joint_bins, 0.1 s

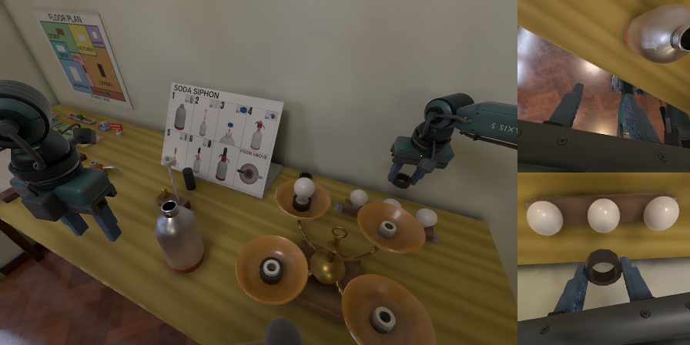R joints 99 41 -113 66 -82 68 -148, 612 -332 130, 18 -2 -98, 15 99 0, 43. L joints 116 77 -107 130 -80 93 -133, 330 302 208, 0 0 -100, -9 -100 0, 54. Torso joints 351. Base. Camera 114 8 529, 77 7 -63, 9 -100 0

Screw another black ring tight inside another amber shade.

136 138 130 152 126 133 122 87 128 128 128 128 128 128 128 124 128 128 128 128
